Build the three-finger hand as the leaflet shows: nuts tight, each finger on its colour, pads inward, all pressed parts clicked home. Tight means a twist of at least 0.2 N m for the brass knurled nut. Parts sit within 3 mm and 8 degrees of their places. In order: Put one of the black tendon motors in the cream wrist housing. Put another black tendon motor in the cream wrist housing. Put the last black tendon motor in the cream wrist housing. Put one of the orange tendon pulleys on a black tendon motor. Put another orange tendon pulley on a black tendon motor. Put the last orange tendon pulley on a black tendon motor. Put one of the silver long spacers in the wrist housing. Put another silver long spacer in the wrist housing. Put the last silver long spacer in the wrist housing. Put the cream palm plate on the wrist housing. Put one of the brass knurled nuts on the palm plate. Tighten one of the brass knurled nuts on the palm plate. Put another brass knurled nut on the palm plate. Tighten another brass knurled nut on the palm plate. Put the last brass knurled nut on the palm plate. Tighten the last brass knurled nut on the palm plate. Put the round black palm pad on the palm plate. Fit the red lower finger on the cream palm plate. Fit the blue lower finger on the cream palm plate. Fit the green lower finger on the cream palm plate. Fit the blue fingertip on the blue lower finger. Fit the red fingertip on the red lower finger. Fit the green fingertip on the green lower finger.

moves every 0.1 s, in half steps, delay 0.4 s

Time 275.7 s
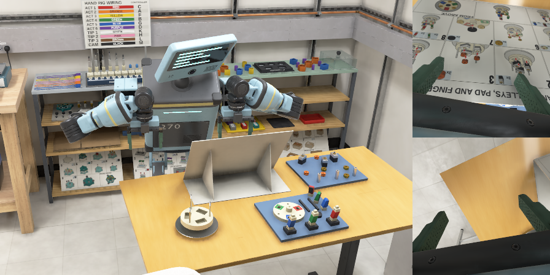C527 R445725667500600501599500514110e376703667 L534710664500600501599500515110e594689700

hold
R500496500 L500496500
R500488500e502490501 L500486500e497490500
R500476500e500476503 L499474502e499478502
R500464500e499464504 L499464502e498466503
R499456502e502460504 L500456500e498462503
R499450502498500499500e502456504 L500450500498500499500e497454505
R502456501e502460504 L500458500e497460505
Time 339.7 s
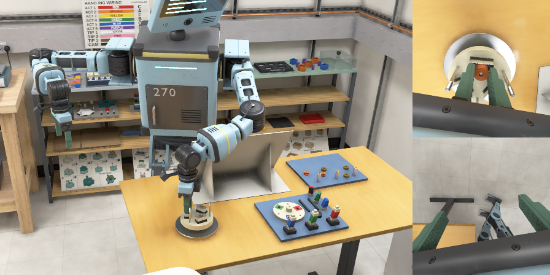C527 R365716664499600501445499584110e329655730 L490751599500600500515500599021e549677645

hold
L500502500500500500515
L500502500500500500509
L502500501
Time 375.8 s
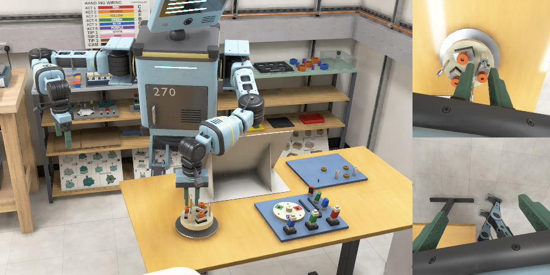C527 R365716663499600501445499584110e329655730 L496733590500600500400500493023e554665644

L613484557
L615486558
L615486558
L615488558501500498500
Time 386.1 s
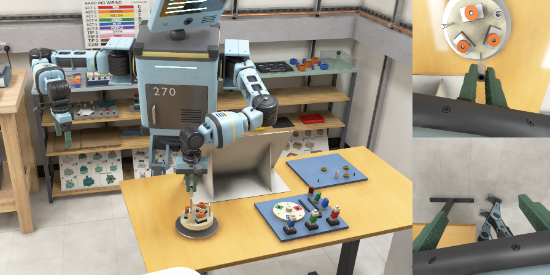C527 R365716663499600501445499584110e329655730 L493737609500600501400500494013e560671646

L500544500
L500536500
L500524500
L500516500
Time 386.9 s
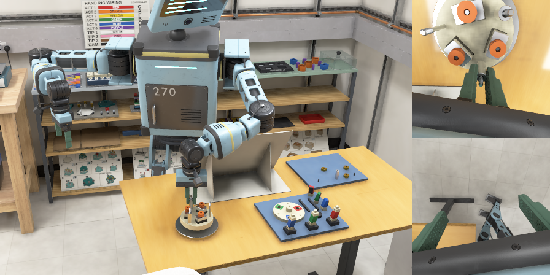C527 R365716663499600501445499584110e329655730 L492751609500600501400500494013e557678648

L500502500500500500510
hold
hold
hold
hold
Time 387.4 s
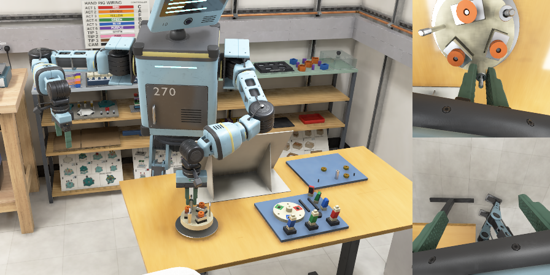C527 R365716663499600501445499584110e329655730 L492751609500600501400500494024e557678648

L500480500e505482496
L502456501
L509426501
L523410505500500500500
L556414510
L590438516500500500504
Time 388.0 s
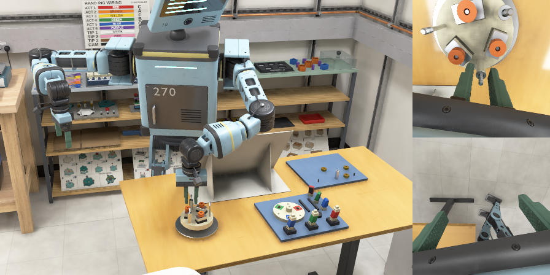C527 R365716663499600501445499584110e329655730 L493745609500600501400500494023e558675647

L611460520
L617472522
L620478521
L617478522
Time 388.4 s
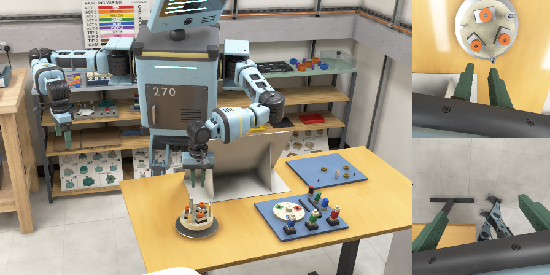C527 R365716663499600501445499584110e329655730 L507729612499600500400499494027e571666650

L620480525e582478568
L620482528
L618486532
L616486535
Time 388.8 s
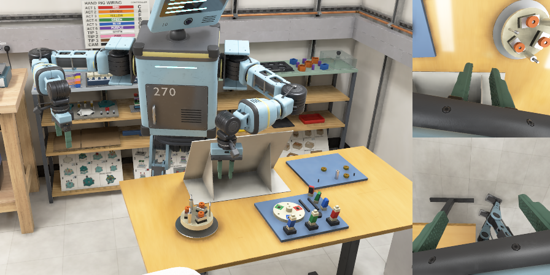C527 R365716663499600501445499584110e329655730 L529724616499600500400499494027e592663662

L616488538
L617492540
L616494542501500498500
L615496544
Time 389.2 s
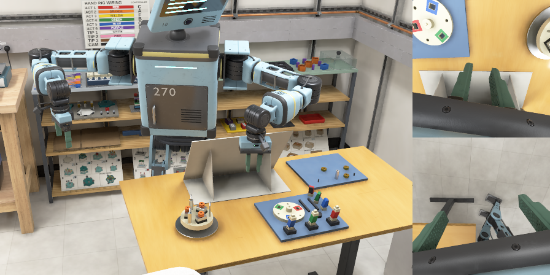C527 R365716663499600501445499584110e329655730 L555721622499600500400499494027e608659679

L613496547
L611498549
L610500550
L611504553
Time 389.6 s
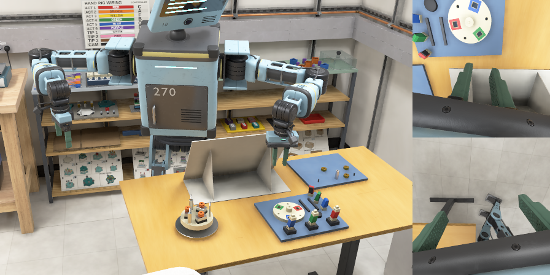C527 R365716663499600501445499584110e329655730 L580719631499600500400499494027e618657699

L608506554
L607510555e505492570
L604518561e501498565
L601526566
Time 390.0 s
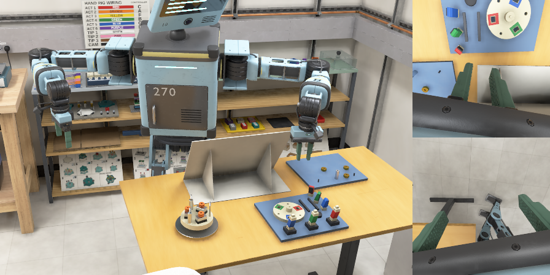C527 R365716663499600501445499584110e329655730 L605719642499600500400499494027e621655717

L594536568
L584548572
L568560575
L554572578
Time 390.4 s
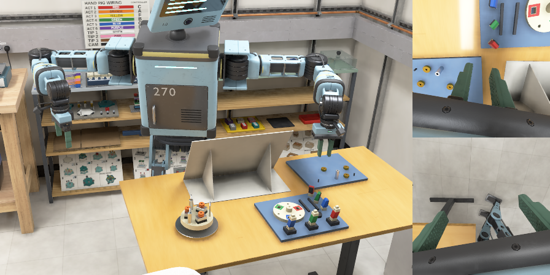C527 R365716663499600501445499584110e329655730 L627723655499600500400499494027e622654731

L545578574498500499500e495502530
L536576566e497508519
L523562546
L512546525
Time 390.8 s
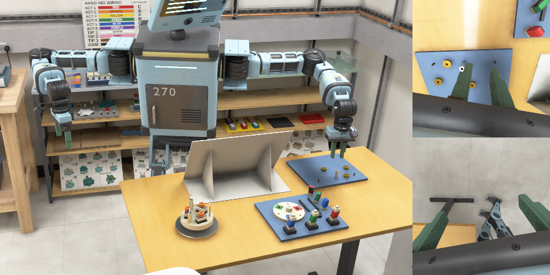C527 R365716663499600501445499584110e329655730 L644738673499600500400499494027e621652740

L506524509
L502508501
hold
hold
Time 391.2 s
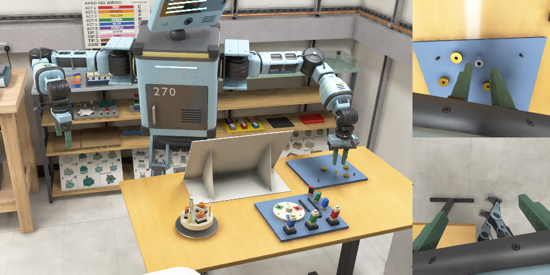C527 R365716663499600501445499584110e329655730 L649750682500600500400500494027e620653741

L498518499
L498536499
L498542499
L498538499501500498500
L500524500
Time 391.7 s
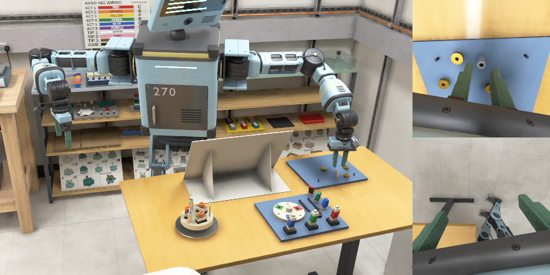C527 R365716663499600501445499584110e329655730 L649752682500600499400500494027e621653740

L500508500
hold
hold
L500500500500500500480
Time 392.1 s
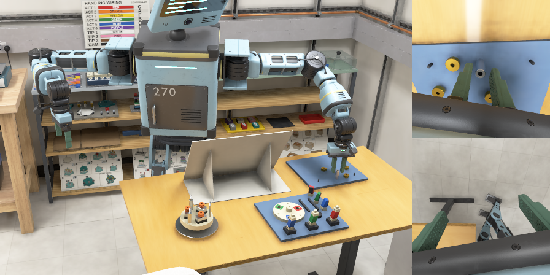C527 R365716663499600501445499584110e329655730 L648759682500600500400500493027e621655735

hold
hold
hold
L500488500
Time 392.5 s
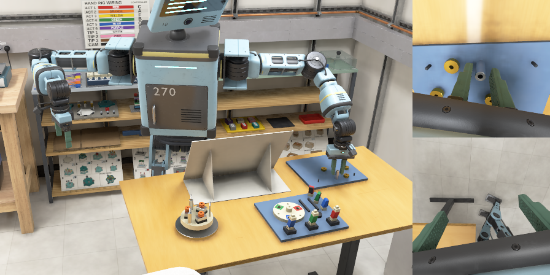C527 R365716663499600501445499584110e329655730 L648759682501600500400501493018e621655735

L500468500
L495442492e495494533
L486414477e494492534
L476400456e497490515
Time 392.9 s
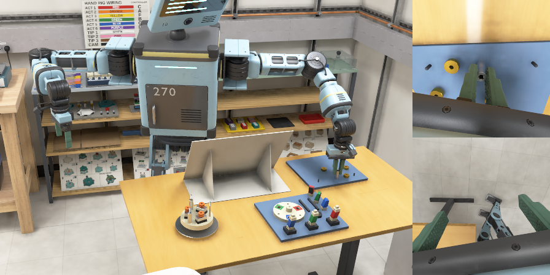C527 R365716663499600501445499584110e329655730 L649759682501600500400501493013e621655736

L468406436e501494491
L455416423e505500470
L440424416e506506461
L426438419
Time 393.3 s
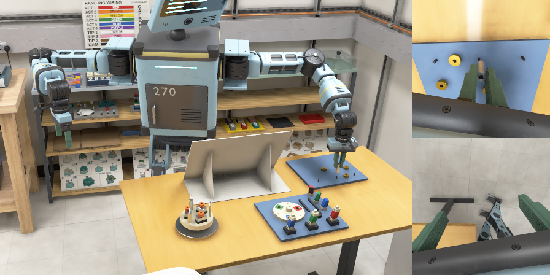C527 R365716663499600501445499584110e329655730 L647744678501600500400501493013e620652742

L413452424
L401466428
L393476433
L390486438
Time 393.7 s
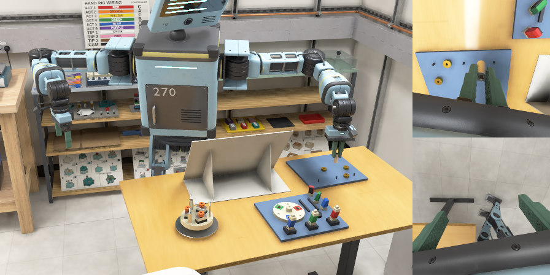C527 R365716663499600501445499584110e329655730 L634725660501600500400501494013e621653734

L389490440501500503500
L387494443
L383498445
L385500446e480506410
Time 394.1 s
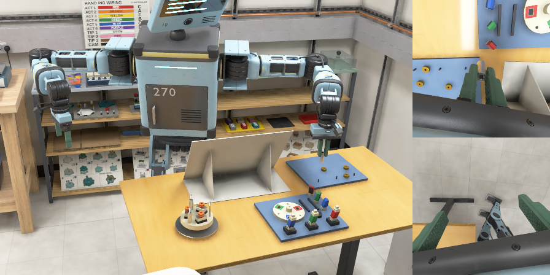C527 R365716663499600501445499584110e329655730 L611720645501600500400501494013e622654721

L383502445
L386502445
L385508449
L386508447
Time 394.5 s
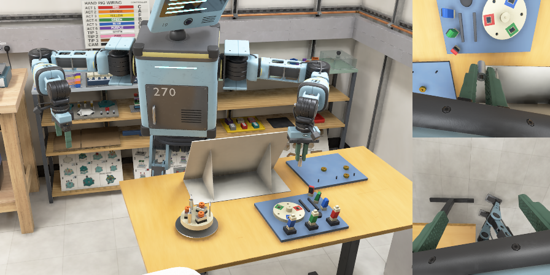C527 R365716663499600501445499584110e329655730 L589719635500600501400500494013e619657703

L385508446
L382510447
L384514448e424508415
L386518447e417506419
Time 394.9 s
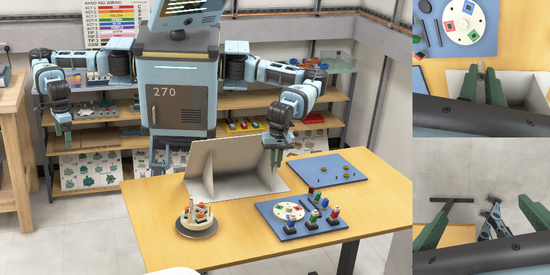C527 R365716663499600501445499584110e329655730 L561720622500600501400500494013e610659682

L386520447
L388524448
L393526452499500502500
L414528460
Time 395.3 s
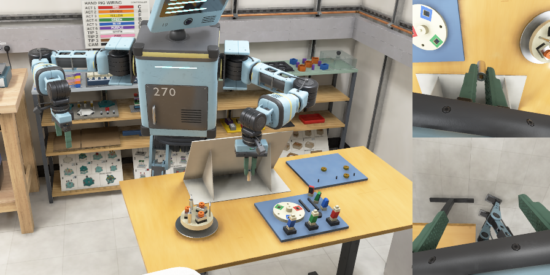C527 R365716663499600501445499584110e329655730 L539722612500600501400500494013e593661662

L444532473
L474526485
L492514497
L500502500
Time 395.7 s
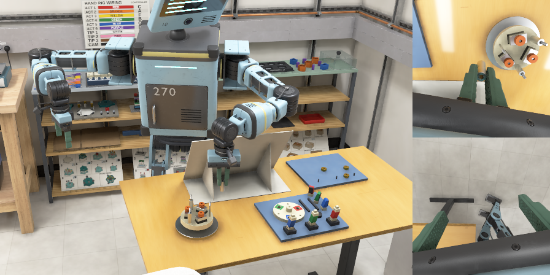C527 R365716663499600501445499584110e329655730 L513729601500600501400500494013e572665650

hold
hold
L500502500
L501506498
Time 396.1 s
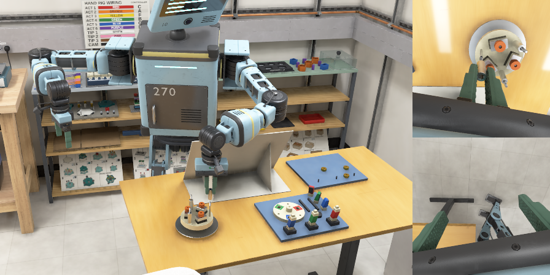C527 R365716663499600501445499584110e329655730 L510732599499600501400499494013e568667649

L501510498
L498512499
L498512499
L500510500
L503510499
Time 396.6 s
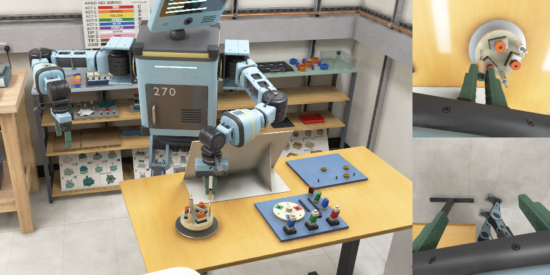C527 R365716663499600501445499584110e329655730 L510733599499600501400499494013e568668649

L502510501
L500510500
L500506500
hold
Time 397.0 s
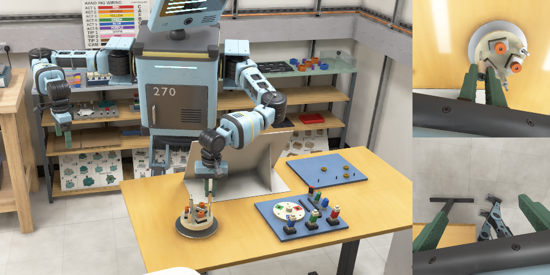C527 R365716663499600501445499584110e329655730 L510735598499600500400499494013e568669649

hold
L500502500
L500512500
L500526500
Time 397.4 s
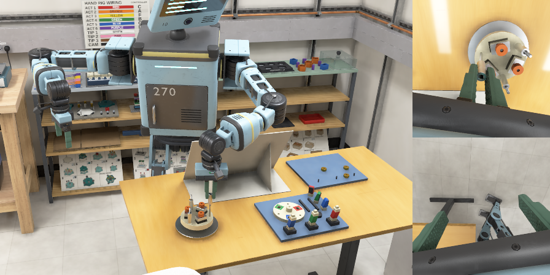C527 R365716663499600501445499584110e329655730 L510737598499600501400499494013e568669649

L500540500
L500546500
L500544500
L500534500
L499524502
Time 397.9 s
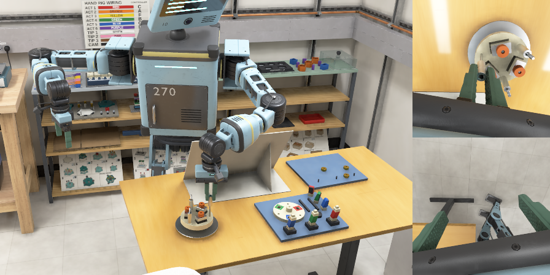C527 R365716663499600501445499584110e329655730 L510742598499600501400499494013e567672649

L500516500
hold
hold
hold
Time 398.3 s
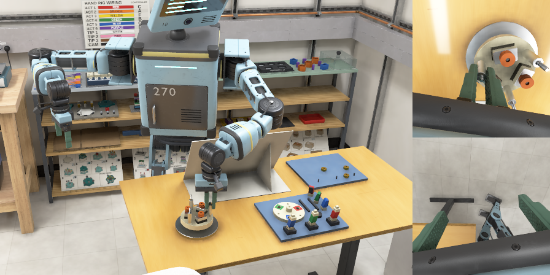C527 R365716663499600501445499584110e329655730 L510749599499600501400499494013e565676649

L500502500500500500514
L500502500500500500510
hold
hold
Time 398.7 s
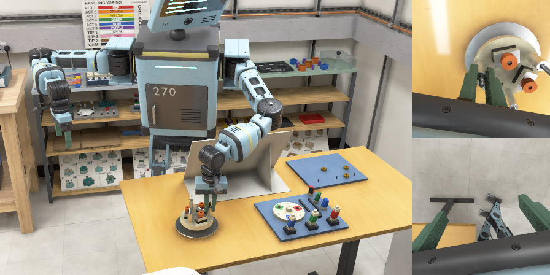C527 R365716663499600501445499584110e329655730 L510751599499600501400499494013e565676649

hold
hold
L500480500
L500458500
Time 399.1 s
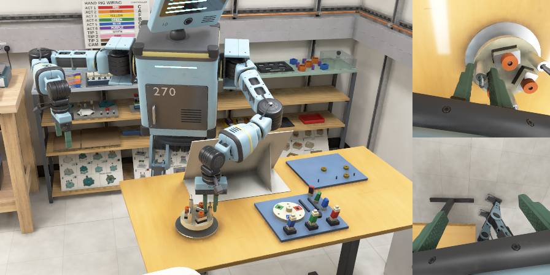C527 R365716663499600501445499584110e329655730 L510751599499600501400499494023e565676649

L507430500
L521416504
L556432510e555458514
L592468517501500498513
L611502520
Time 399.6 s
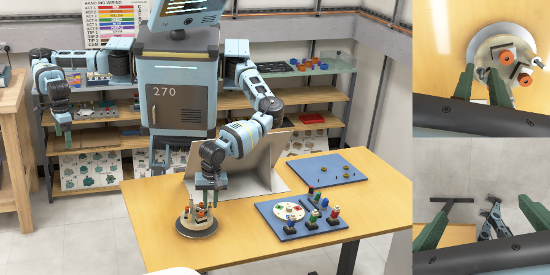C527 R365716663499600501445499584110e329655730 L510742599499600501400499494023e567672649

L614518519
L614526519
L612528518
L614530519
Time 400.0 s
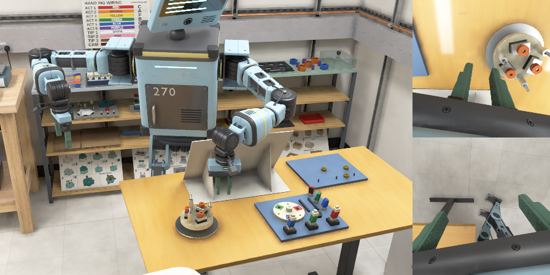C527 R365716663499600501445499584110e329655730 L531735602500600501400500494036e582666655

L614528519
L614528519
L612528518
L608528518e534494543
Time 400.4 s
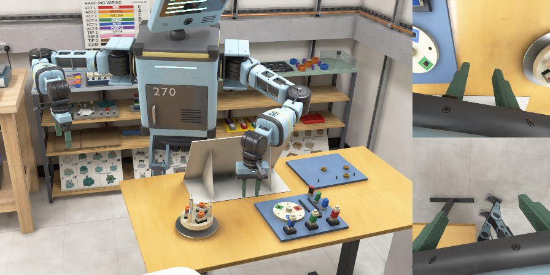C527 R365716663499600501445499584110e329655730 L552740606500600501400500494036e596668667

L601526518498500499500
L577518514
L551514509
L524506504
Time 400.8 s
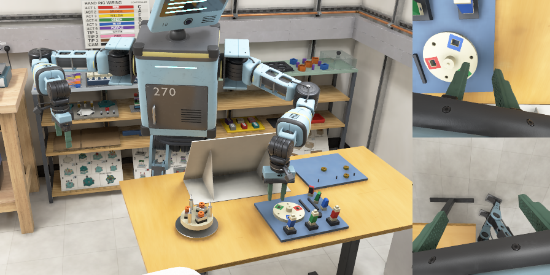C527 R365716663499600501445499584110e329655730 L576746610500600501400500494036e605668677

hold
hold
L493512510
L488526518
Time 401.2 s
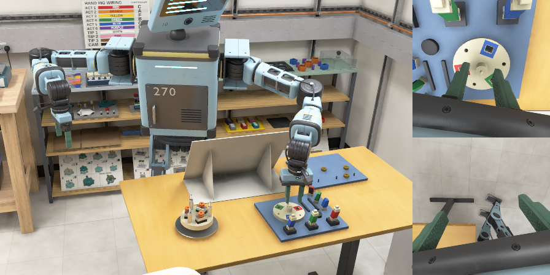C527 R365716663499600501445499584110e329655730 L589749612500600500400500494036e608668682

L487540523503500499500
L488546518
L492546512
L497538505
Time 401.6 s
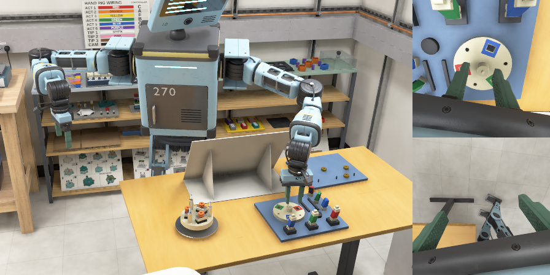C527 R365716663499600501445499584110e329655730 L587753614500600500400500494036e609668683

L499520502
hold
L501500498
hold
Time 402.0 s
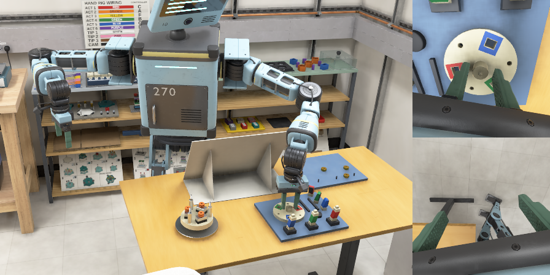C527 R365716663499600501445499584110e329655730 L586762617500600501400500494036e608672682

L500500500500500500478
hold
hold
hold
L500498500
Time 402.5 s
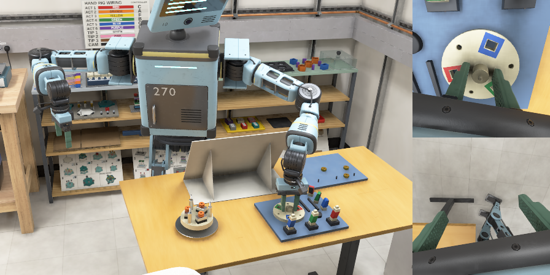C527 R365716663499600501445499584110e329655730 L586762616500600501400500494028e607672682

L500482500
L494462498500504500500
L471444493500514500500
L446438488500526500500
L424448484500538500500
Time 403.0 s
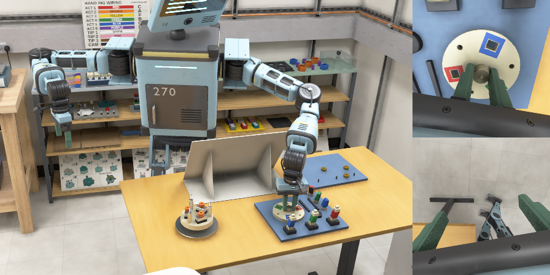C527 R365716663499600501445499584110e329655730 L586761617500600501400500494023e608672682

L411464483502544501500e476490460
L408472480502546501500
L408470480502546501500
L405470481499546502500
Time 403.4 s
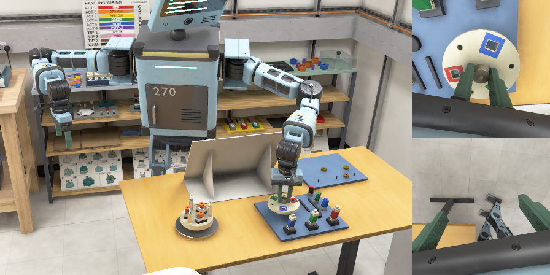C527 R365716663499600501445499584110e329655730 L573748614500600501401500517023e607668680

L405472481499546502500
L406472479500546500500
L408470480500546500500
L408472480500546500500e445488452
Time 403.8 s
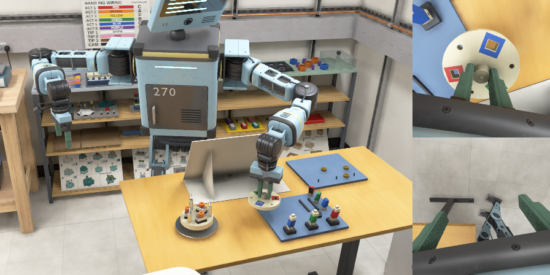C527 R365716663499600501445499584110e329655730 L555743610500600501411499545023e600668670

L408470480500546500500
L407470482500546500500
L405470481501546503500
L408472480499546502500
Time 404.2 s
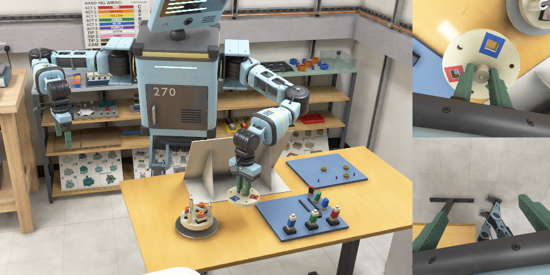C527 R365716663499600501445499584110e329655730 L535736606500600501432499574023e589666660

L409474482500546500500
L411488483500544500500
L420506484500540500500
L450526489500526500500
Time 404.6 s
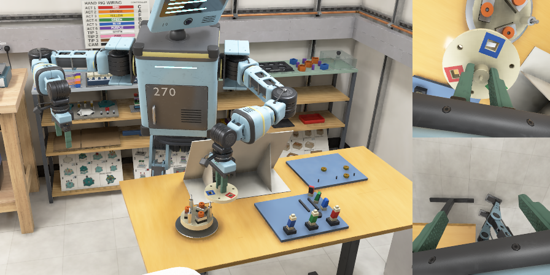C527 R365716663499600501445499584110e329655730 L515730602500600501462499592023e574664651

L479534496
L497524501499502502500
L500508500
hold
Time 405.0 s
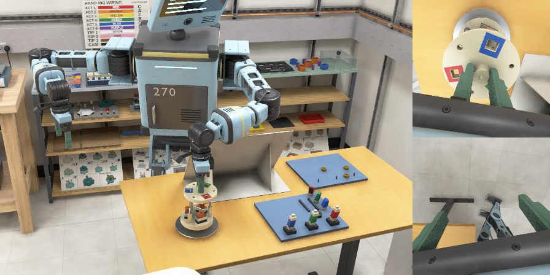C527 R365716663499600501445499584110e329655730 L498731599500600501489499599023e559665645

hold
hold
L500504500
L500508500499498497500
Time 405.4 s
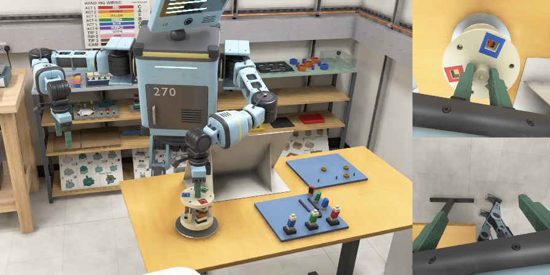C527 R365716663499600501445499584110e329655730 L498734599500600501490499599023e559667645

L500512500
L500510500
L500510500
L500510500
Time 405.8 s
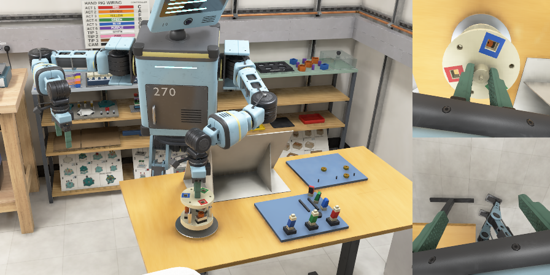C527 R365716663499600501445499584110e329655730 L498735599500600501489499599023e558667645

L500510500
L500510500
L500510500
L502510501
